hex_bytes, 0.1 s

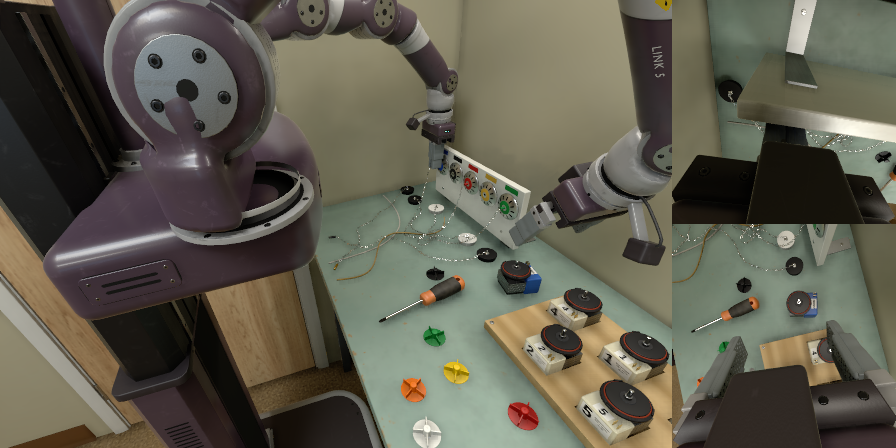R 300 322 437, -11 83 54, 98 0 19, 94. L 245 401 912, -3 100 -1, 27 0 -96, 5. Base. Camera 528, -6 53 84, 99 11 0

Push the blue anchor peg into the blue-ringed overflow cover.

800800800800800800000800800800800800800CC5800800800
